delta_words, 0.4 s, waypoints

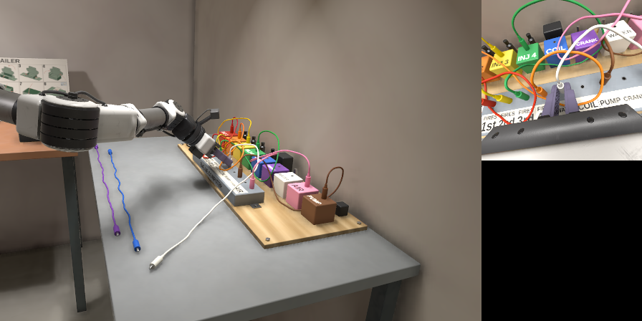R -18 373 1057, 70 64 31, 40 0 -92, 11. Base. Camera 443, 2 33 94, 100 -6 0

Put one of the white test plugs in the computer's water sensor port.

R left 1 up 4 tipaway 0 open 15 B500500500
